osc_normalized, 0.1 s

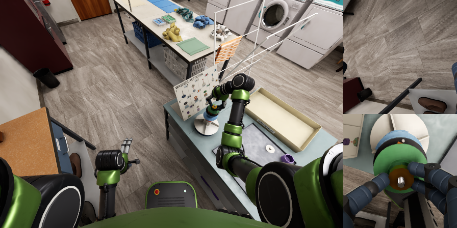R 566 -281 268, 0 -1 -100, -51 -86 1, 22, tips 0 -20 144, 12 18 146, -12 19 147. L 317 224 193, 64 -1 -77, -77 1 -64, 126, tips 0 75 145, 12 -74 147, -12 -74 147. Base. Camera 102 -3 915, 54 -2 -84, -3 -100 0

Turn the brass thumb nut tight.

[-0.004, -0.001, 0.001, 0.000, 0.001, -0.133, 0.90, 0.000, 0.013, -0.006, 0.000, -0.013, -0.007, 0.000, -0.012, -0.006, 0.000, 0.000, 0.000, 0.000, 0.000, 0.000, -1.00, 0.000, 0.000, 0.000, 0.000, 0.000, 0.000, 0.000, 0.000, 0.000, 0.000, 0.000, 0.000]
